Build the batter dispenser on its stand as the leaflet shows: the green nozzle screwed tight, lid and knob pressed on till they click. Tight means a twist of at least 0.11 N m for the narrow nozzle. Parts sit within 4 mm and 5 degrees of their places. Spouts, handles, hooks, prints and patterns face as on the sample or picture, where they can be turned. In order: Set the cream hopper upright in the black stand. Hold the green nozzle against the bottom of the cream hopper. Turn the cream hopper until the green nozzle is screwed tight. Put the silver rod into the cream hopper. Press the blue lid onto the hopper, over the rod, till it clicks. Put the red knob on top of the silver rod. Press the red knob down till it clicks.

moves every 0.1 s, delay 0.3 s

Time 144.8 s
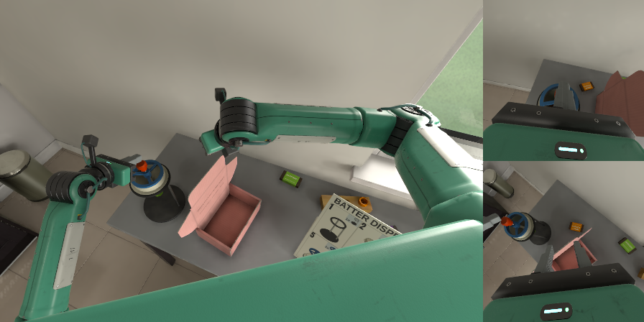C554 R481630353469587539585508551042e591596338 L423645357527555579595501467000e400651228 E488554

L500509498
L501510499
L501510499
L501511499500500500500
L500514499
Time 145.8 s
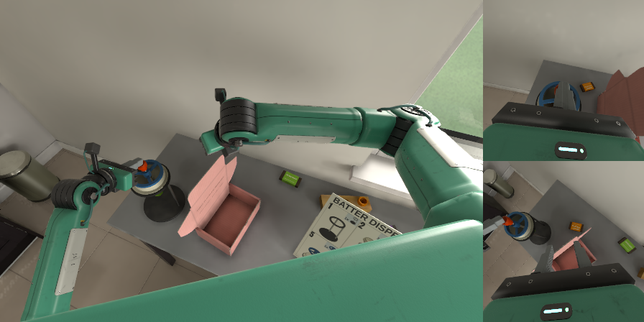C554 R481630354469587539585508551042e590597339 L422649357527551581595501468000e400652226 E488554

hold
L500520499e505502501
L500522499
L500524499
L500525499
L500526499
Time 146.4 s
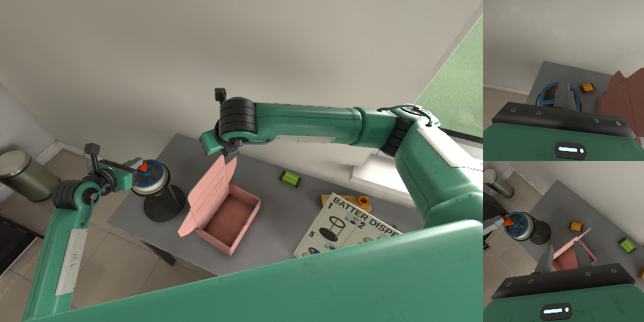C554 R481630354469587539585508551042e590597339 L422649358527550582595501468000e401652226 E488554

L500527499
hold
hold
L500523499
L500518499
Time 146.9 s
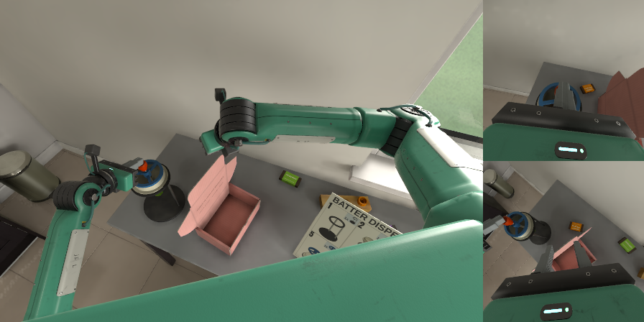C554 R481630355469587539585508551042e590597339 L422649358527549583595502468000e401652226 E488554

L499509499
L499497497
L497483491
L496467484498500501540
L494458475499500500540
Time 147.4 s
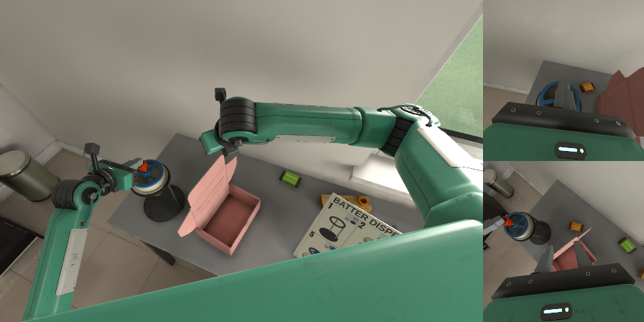C554 R481630354469587539585508551042e590596338 L422649357527552581595501468000e401652225 E488554

L492458470500500500540
L491463470500500500540
L492470473500500500540
L494478480500500500529e491495494
L496485487e495497497
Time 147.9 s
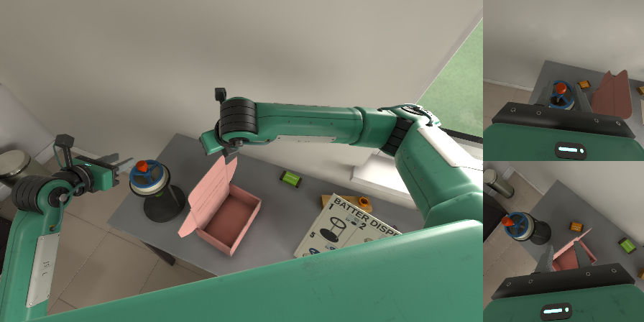C554 R481630353469587539585508551042e590596338 L419631346527554579595501468051e395649223 E488554

Le497499500
L501498497
L501500499
hold
hold
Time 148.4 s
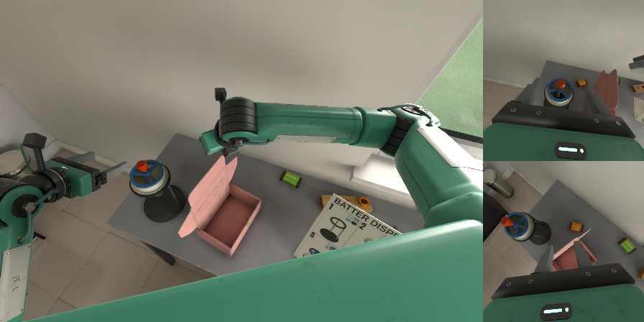C554 R481630354469587539585508551042e591596338 L416623338527555579595500468090e390646219 E488554

hold
hold
hold
hold
hold
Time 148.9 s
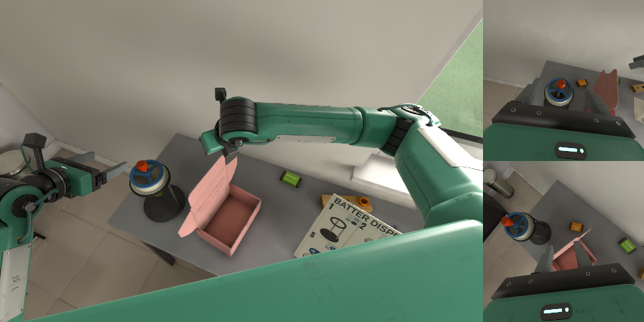C554 R481630353469587539585508551042e591596338 L416623338527555579595500468090e390646219 E488554

hold
hold
hold
hold
hold
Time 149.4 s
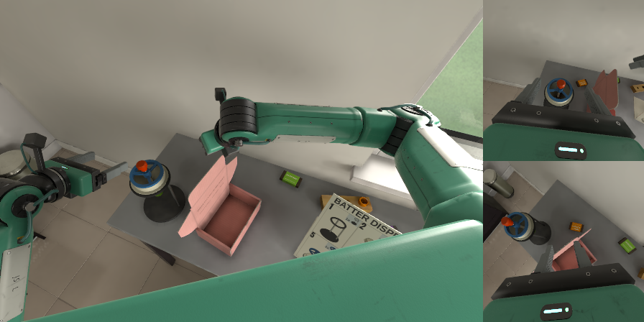C554 R481630353469587539585508551042e591596338 L416623338527555579595500468090e390646219 E488554

done
